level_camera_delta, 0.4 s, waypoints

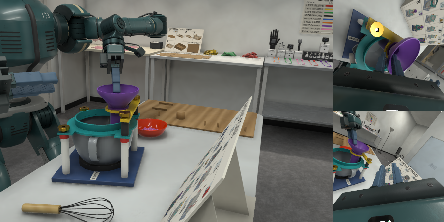R -216 132 579, 79 1 61, 44 -71 -55, 20. L -137 219 898, 13 84 -52, 18 -54 -82, 18. Base. Camera 439, 1 29 96, 100 -4 0

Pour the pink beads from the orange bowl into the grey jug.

R500500500 L494446546501503501500 B500500500
